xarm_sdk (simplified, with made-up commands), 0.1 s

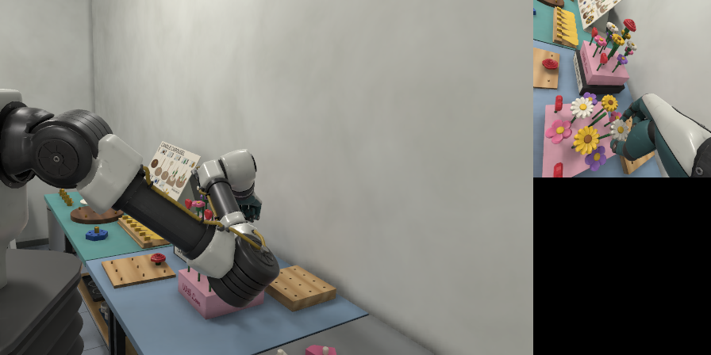R 468 -417 189, 0 0 -100, 99 -16 0, 21, tips 15 22 125, 15 70 125, 6 44 65, -10 42 57, -22 41 52. Base. Camera -632 -452 587, 98 -3 -22, -2 -100 5
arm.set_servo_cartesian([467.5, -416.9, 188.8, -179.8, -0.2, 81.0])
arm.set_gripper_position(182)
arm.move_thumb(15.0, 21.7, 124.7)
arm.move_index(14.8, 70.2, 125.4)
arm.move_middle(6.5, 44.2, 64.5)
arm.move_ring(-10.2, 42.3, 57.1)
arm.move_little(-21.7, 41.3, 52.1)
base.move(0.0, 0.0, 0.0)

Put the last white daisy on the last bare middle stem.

arm.set_servo_cartesian([467.5, -416.7, 183.2, -179.8, -0.2, 81.0])
arm.set_gripper_position(49)
arm.move_thumb(15.9, 30.5, 123.4)
arm.move_index(15.9, 61.4, 123.7)
arm.move_middle(6.5, 44.3, 64.5)
arm.move_ring(-10.3, 42.5, 56.8)
arm.move_little(-21.2, 40.5, 52.8)
